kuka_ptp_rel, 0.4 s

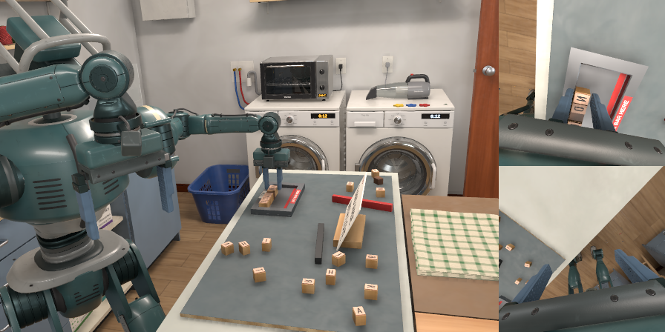R joints 126 13 -103 71 -56 98 -124, 478 -44 1174, 0 0 -100, 0 -100 0, 110. L joints 99 143 -97 106 82 -91 86, 45 628 904, -1 1 -100, 84 55 0, 31. Torso joints 377. Base. Camera 1075 -293 1456, -74 59 -33, 64 76 -7

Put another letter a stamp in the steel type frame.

L: PTP_REL {A1 -0.63, A2 -1.18, A3 4.05, A4 1.96, A5 1.76, A6 -3.61, A7 1.20}
L: GRIP(36.0)
